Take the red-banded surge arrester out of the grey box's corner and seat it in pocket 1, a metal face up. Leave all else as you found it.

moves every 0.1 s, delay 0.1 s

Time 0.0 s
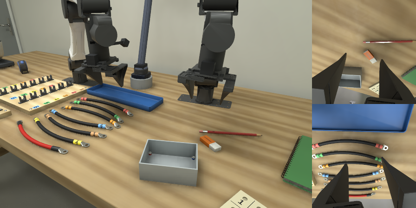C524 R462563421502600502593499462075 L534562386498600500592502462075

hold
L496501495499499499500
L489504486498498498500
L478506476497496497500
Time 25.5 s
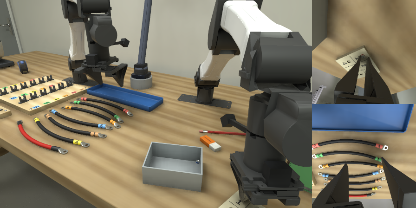C524 R462563421502600502593499462075 L539584323506599487600493496017

L500459515498500500500
L501452525499500500525
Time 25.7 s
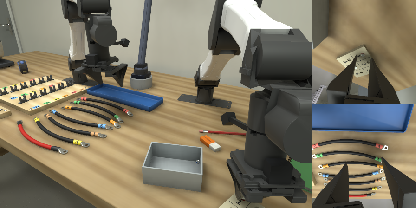C524 R462563421502600502593499462075 L539583323506599487600493496041

L500443533499499500500
L499444540500499500511
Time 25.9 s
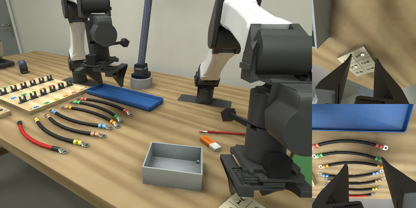C524 R462563421502600502593499462075 L539580324506599486600493496063

L499455538
L499468534
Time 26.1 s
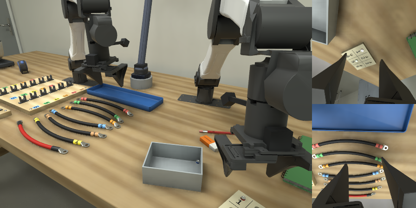C524 R462563421502600502593499462075 L540571328506599484600493496074

L499481525
hold
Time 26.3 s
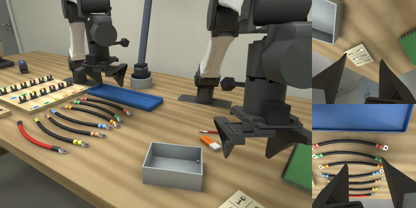C524 R462563421502600502593499462075 L540566333506598484600493496074

hold
hold
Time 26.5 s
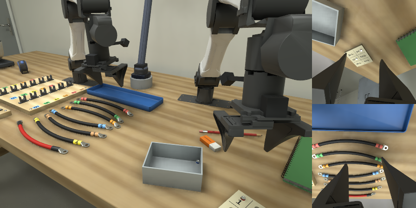C524 R462563421502600502593499462075 L540565334506599485600493496074

hold
hold
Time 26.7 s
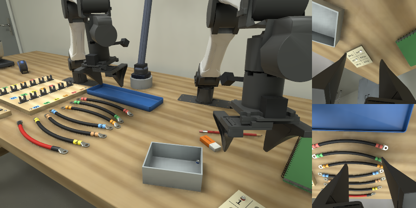C524 R462563421502600502593499462075 L540565335506599485600493496074

hold
hold
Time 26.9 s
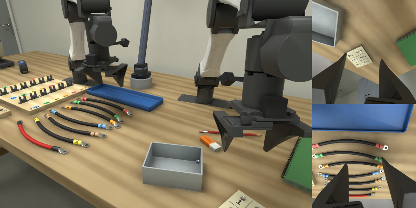C524 R462563421502600502593499462075 L540565335506599485600493496074

hold
hold
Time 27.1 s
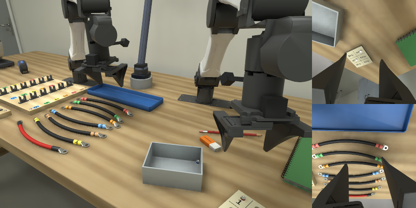C524 R462563421502600502593499462075 L540565335506599485600493496074

hold
hold
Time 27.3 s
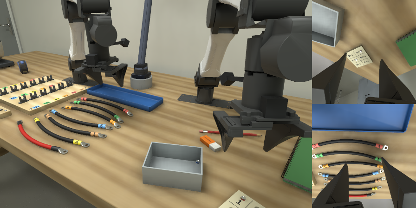C524 R462563421502600502593499462075 L540565335506599485600493496074

done
